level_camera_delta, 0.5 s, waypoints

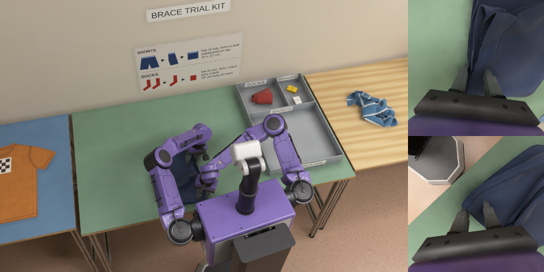R 14 1755 982, -13 99 4, -96 -13 25, 34. L -42 1752 1169, -23 97 -6, -94 -24 -26, 37. Base. Camera 1770, 1 80 60, 100 -1 0

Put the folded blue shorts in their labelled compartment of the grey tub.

R490502502503500510485 L491503498496500515485 B500500500
